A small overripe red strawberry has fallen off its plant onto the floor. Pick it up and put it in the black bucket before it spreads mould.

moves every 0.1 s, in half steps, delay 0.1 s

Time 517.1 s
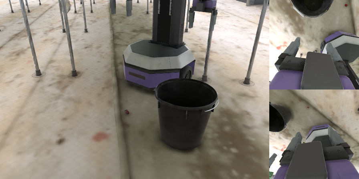C529 R482561548500600500422500563094e439484617 L578574522500600500422500563094e535457560

hold
R497500503 L491508501500504500500e508494496
R493500506500502500500 L476520502497512501500e520488492
R488500510500504500500 L455538500497522503500e525488486
R482500515500506500500 L435554502493532506500
R476500519500508500500 L418570502493538506500
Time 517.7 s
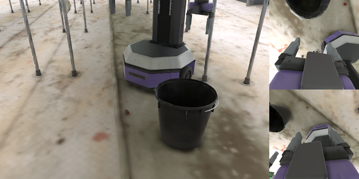C529 R481561550500600500423500564094e438483618 L572579522499600498430500571094e538456558

R472500524500508500500 L404580505493540508500
R469500525500508500500 L395586506495542509500
R469500527500506500500 L391588506495542509460
R469500527500506500500 L391588506497542509460
R467500526500508500500 L389586506497540509464
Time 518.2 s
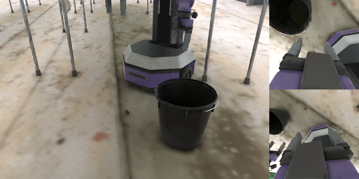C529 R474561555500600499427500568094e432482624 L550598523492600496455500589054e537464550

R468500524502508501500 L389584506496540511500
R468500524502508501500 L386584507496542511500
R469498525502506501500 L384582508498542512500
R469498527500508500500 L382580507498542510500e477574483
R472500524500508500500 L380578507498542510500e490572475
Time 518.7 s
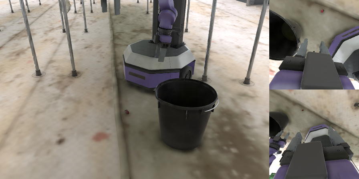C529 R467561560500600500431500573094e427482631 L525616525484599498485499599044e528481547

R475500521500508500500 L380574507498542510500e488578481
R482500515500506500500 L378570506500542511500
R488500510500504500500 L376564507500542511500
R492500505 L380556507500538511500e465578525
R497500503500502500500 L393546507499530508500e475568521
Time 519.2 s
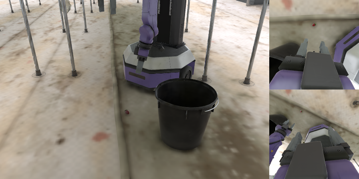C529 R463561564500600499434500575094e425481635 L499632527477597504516499599044e523498547

L415532505500520506500e486550514
L437520504e490536509
L461510502e495524507
L478504501e500510500
hold
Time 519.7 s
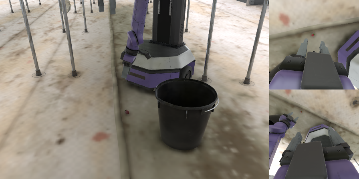C529 R463561564500600499435500576094e425481635 L485636528475597507525500597044e521506550

L500500500
hold
hold
R500502500 L500502500
R500510500e501512498 L500512500e497512503
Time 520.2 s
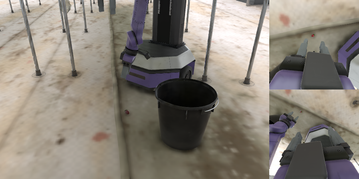C529 R463561564500600499435500576094e425481635 L485636528475597507525500597044e521506549

R500524500e500526500 L500524500e497526503
R500538500e500540500 L500538500e499538502
R500550500e501548498 L500550500e500550500
R500558500e501552498 L500558500e500558500
R500560500e501556498 L500560500e500560500
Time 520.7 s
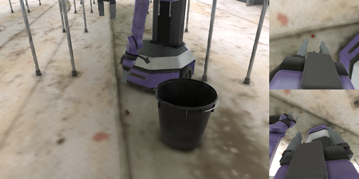C529 R463569564500600499435500576094e425489635 L485645528475597507525500597044e521515550

R500558500e501556498 L500558500e500558500
R500554500e501554498 L500554500e500554500
R500552500e501552498 L500552500e500552500
R500550500e500550500 L500550500e500550500
R500550500e500552500 L500550500e500550500
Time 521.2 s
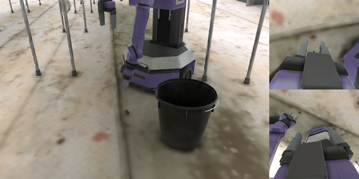C529 R463582564500600500435500576094e425501634 L485657528475597507525500597044e521527550

R500550500e500552500 L500550500e500550500
R500552500e500552500 L500552500e500552500
R500552500e500552500 L500552500e500552500
R500552500e500552500 L500552500e500552500
R500550500e500552500 L500548500e500548500
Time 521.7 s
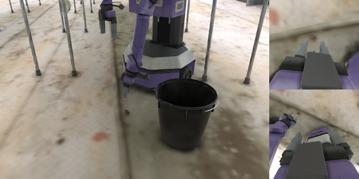C529 R463593564500600499435500576094e425513634 L485669528475597507525500597044e521539550

R500548500e500550500 L500548500e500548500
R500548500e500548500 L500548500e500548500
R499548502e500548500 L500548500e500548500
R499548502e500548500 L500548500e500548500
R500542500e500546500 L500542500e500544500
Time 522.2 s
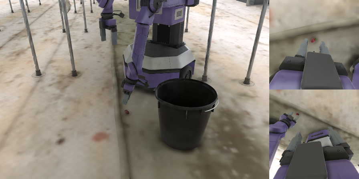C529 R463604564500600500435500576094e425523634 L485679528475597507525500597044e521549550

R500532500e502540501 L500534500e500534500
R500520500e502528501 L500520500e500520500
Le501510498
hold
hold
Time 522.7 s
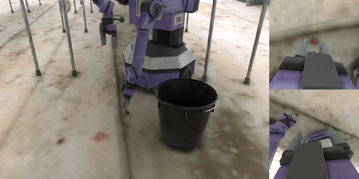C529 R463608564500600499435500576094e425529635 L485684528475597506525500597044e521554550

hold
hold
L500502500500500500497
L502516501500500500496
L501534503
L501548503500500500497
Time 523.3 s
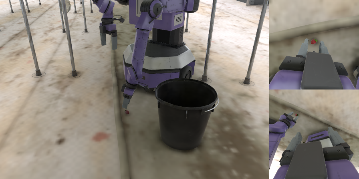C529 R463608564500600499435500576094e425529635 L485685528475597507525500597040e521556550

L501554503
L500546500498500499497
L500538500
L500526500
L502518501
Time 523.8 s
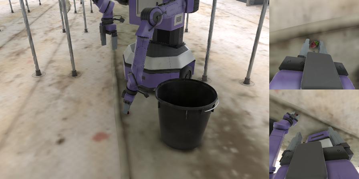C529 R463608564500600499435500576094e425529635 L485695528475597506525500597034e521566551

L500508500500500500500
hold
hold
L500500500500500500497
L500500500500500500496
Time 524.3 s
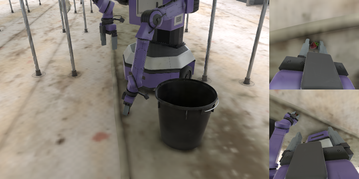C529 R463608564500600499435500576094e425529635 L486697528475597506525500597034e521567551

hold
L498500499500500500497
hold
L500500500500500500497
hold
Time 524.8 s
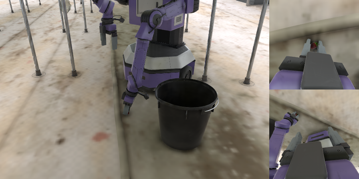C529 R463608564500600499435500576094e425529635 L485697528475597506525500597024e521567551

L500500500500500500497
hold
hold
hold
hold
L502486501
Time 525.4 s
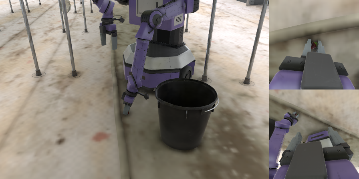C529 R463608564500600499435500576094e425529635 L485697528475597506525500597022e521567551

L502470501
L504444500e499440487
L508424496e502420484
Re500500500 L515398489501494498500e504396489
L520382482500490496500e509382493
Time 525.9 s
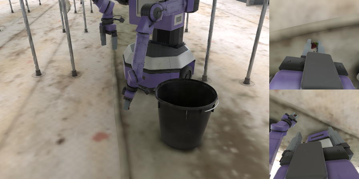C529 R463608564500600500435500576094e425529635 L487684527475597506524500597022e521554549

L526374476500482494500
L531374469500476494500e513382516
L538376461501470492500e510392529
L543380452499470491500e517400528
L550386446500470489500e515414533
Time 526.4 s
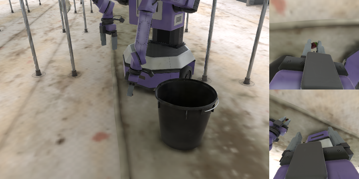C529 R463608564500600500435500576094e425529635 L493657520479598501507500600022e524528552

L557390440502470490500
L563398434502470490500
L569402430502470490500
L575412425502470490500
L580420423502468490500e518472504
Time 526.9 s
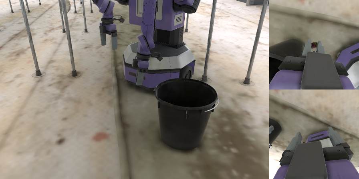C529 R463608564500600500435500576094e425529635 L507635506486599498484500599022e527515559

L585432421501470492500
L590440418503470493500
L597452419503470493500
L601462418503470491500
L607476420503470491500
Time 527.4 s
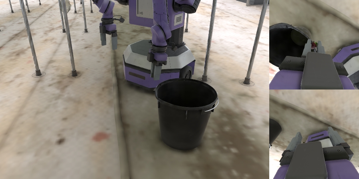C529 R463608564500600499435500576094e425529635 L525623490492600497464500593022e531513556

L608486423503470491500
L604498432503470493500
L594504443503472493500e515540454
L574508457503476493500
L552508470502482494500
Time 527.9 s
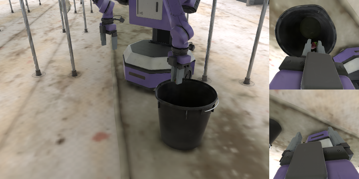C529 R463608564500600499435500576094e425529635 L548621474499600500443500582022e536520544

L527506485501488496500
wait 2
L500500500
hold
L500504500
L500518500
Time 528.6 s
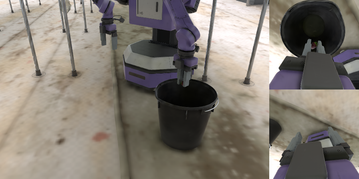C529 R463608564500600499435500576094e425529635 L552622472500600500438500579022e537523542

L501540498
L503568499
L503592499
L500610500499500502500e508564467
L500618500e513572464
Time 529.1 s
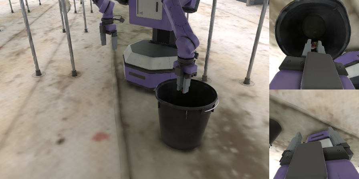C529 R463608564500600499435500576094e425529635 L552634472500600500439500579022e537532537

L502622501e514578469
L503624499e515588471
L500624500e515594476
Re500500500 L501624498e520598480
L498624499e522606487
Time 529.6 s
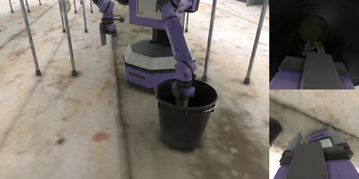C529 R463608564500600499435500576094e425529635 L552661472500600501439499579022e541551531

L500624500e529610492
L500616500
L500604500
L500584500
L498564499
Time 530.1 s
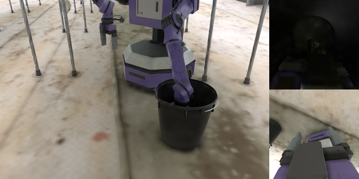C529 R463608564500600499435500576094e425529635 L552687472500600501438500579022e547574531

L499542497
L501526498
L500514500
hold
hold
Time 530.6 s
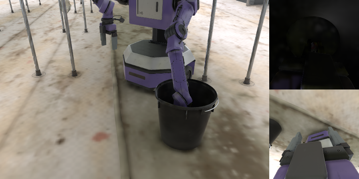C529 R463608564500600499435500576094e425529635 L552695472500600500439500579022e551581532

hold
L500500500500500500523
hold
hold
L500498500
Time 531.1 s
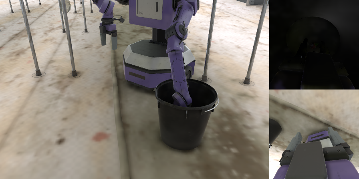C529 R463608564500600499435500576094e425529635 L552695472500600500439500579045e551581532

L500496500
L498484499
L498466499
L498440499
L500416500e466404487
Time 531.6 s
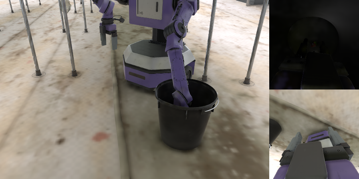C529 R463608564500600500435500576094e425529635 L552690472500600500439500579045e548576531

L500396500e466390489
L500384500
L499378502
L502376501
L500376500
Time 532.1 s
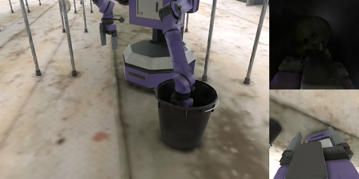C529 R463608564500600500435500576094e425529635 L552665472499600499438500579045e541552531

L500376500e486404520
L500376500
L500376500500500500540
L503376499500500500540
L501378498500500500540
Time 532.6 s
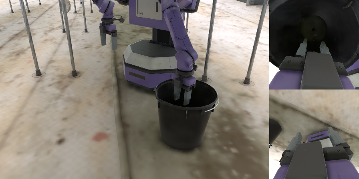C529 R463608564500600500435500576094e425529635 L552639472499600499438500579078e538532537

L502388501503500499516
L500402500e488458532
L500424500e489472524
L501446498
L500470500
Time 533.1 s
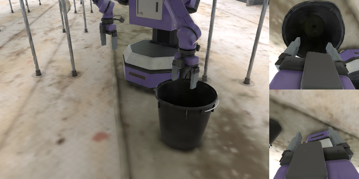C529 R463608564500600499435500576094e425529635 L552618472500600500439500579094e536522543

L500488500
L500498500500500500500
L500500500
hold
hold
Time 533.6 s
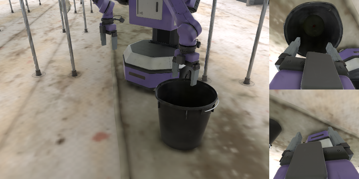C529 R463608564500600499435500576094e425529635 L552617472500600500438500579094e536522544

hold
hold
hold
hold
hold
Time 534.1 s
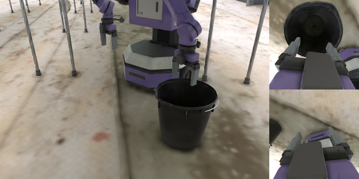C529 R463608564500600499435500576094e425529635 L552617472500600500438500579094e536522544

done
